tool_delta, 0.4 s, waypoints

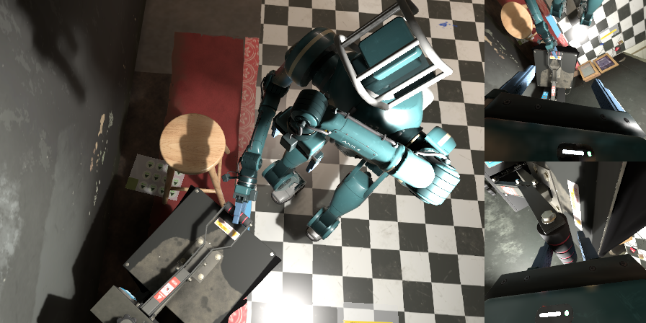R 61 1548 394, -21 37 -91, 28 91 30, 46. L 172 1000 429, 0 100 0, 67 0 -74, 110. Camera 2289, 5 93 37, 100 -5 0

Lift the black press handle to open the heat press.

R500500499499500500454 L500500500
